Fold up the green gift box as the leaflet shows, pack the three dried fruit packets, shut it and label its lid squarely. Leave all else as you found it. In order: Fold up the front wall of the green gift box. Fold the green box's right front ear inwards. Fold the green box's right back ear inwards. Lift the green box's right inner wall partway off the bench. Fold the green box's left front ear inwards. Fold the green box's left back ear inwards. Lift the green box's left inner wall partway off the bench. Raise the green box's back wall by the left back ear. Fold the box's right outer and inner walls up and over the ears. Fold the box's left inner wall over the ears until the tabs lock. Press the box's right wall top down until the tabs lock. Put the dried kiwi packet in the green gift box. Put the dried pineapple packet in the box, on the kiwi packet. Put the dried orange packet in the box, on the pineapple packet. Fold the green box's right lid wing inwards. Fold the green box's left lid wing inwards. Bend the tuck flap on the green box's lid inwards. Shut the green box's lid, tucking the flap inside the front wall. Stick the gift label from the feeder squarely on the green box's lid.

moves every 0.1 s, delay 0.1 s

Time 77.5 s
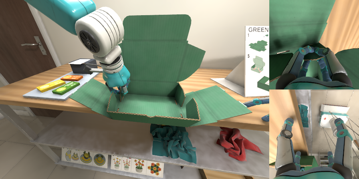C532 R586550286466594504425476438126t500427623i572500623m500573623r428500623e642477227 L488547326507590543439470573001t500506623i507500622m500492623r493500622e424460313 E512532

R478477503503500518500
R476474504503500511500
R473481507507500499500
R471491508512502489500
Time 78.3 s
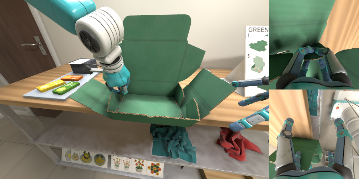C532 R562542289474591532417495445126t500427623i573500623m500573623r428500623e638481236 L488547326506590543439470573001t500506623i507500622m500492623r493500622e424460313 E512532

R474508492507525498500
R479506495506523502500
R488502503502516501500
R495499511498508499500
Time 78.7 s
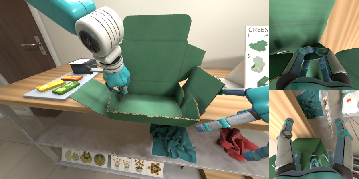C532 R554544288487588545403499474126t500427623i573500623m500573623r428500624e631494245 L488547326506590543439469573001t500506623i507500622m500492623r493500622e424460313 E512532

R499498511r499500499
Rr498500499
hold
R500499501
hold
